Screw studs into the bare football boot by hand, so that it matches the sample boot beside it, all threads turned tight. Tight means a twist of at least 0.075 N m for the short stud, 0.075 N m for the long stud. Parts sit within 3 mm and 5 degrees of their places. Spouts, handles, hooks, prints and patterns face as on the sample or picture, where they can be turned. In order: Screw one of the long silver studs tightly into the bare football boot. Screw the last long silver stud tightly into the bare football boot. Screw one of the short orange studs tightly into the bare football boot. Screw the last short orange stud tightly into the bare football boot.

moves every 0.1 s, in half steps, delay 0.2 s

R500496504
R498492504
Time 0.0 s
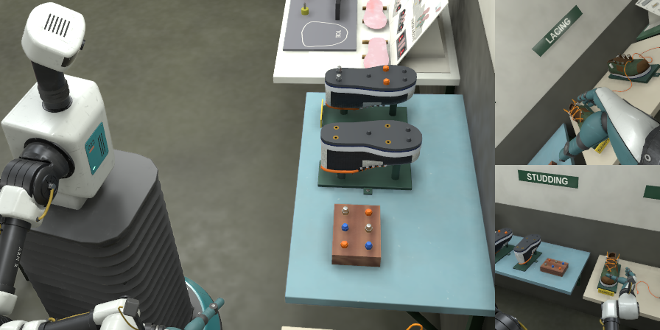C545 R471766410580514558558502419096t515488623i521606624m504606625r487607622l472604602e342781421

R498482504e498486500
R498468504e500480504
R498454504e502474508
R498448504e504468508
R498440504e504464506
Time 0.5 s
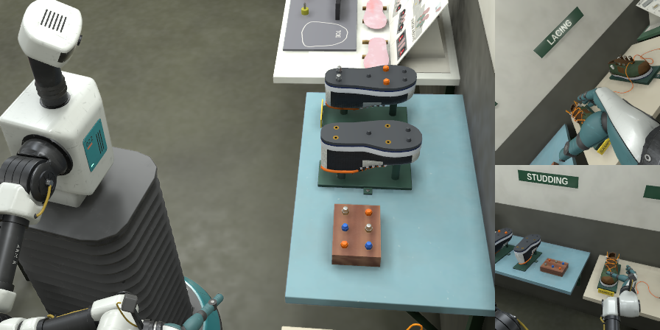C545 R471762410580514558558502419096t515488623i521606624m504606625r487607622l472604602e342779421

R498448502e504466506
R500456502e504468508
R500454502e504466508
R500452504e504464508
R500454504e502464506
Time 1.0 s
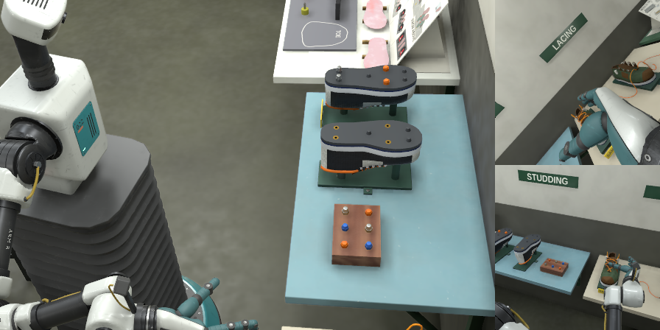C545 R471749410580514558558502419096t515488623i521606624m504606625r487607622l472604602e344770423

R500456504e502464506
R500458502e502464506
R500458502e500462504
R500460504e500464504
R500460504e500464504
